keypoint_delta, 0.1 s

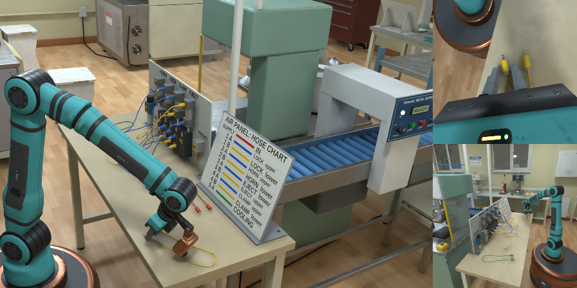R -159 958 1265, -41 87 26, 54 0 84, 26. Camera 984, 2 44 90, 100 -5 0

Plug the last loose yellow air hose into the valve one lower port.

R495509503501500499501500499
